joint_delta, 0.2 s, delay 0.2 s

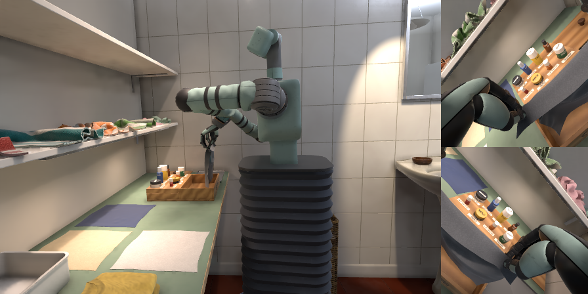R joints 9 51 0 144 85 -119 78, 350 -277 257, 0 1 -100, 100 10 0, 0, tips 14 35 103, 17 47 105, 4 47 104. L joints 94 12 -82 112 102 -128 169, 330 -92 258, 0 0 -100, -100 -10 0, 0, tips 16 -37 103, 17 -46 105, 4 -43 103. Torso joints 343. Base. Camera 14 1196 438, 19 -97 -14, -98 -19 -4

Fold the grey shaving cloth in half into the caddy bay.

R453456497502434522447500t503526486i499480490m501491496 L485485470499465519510500t500475485i500520490m500506497 T499 B500500500
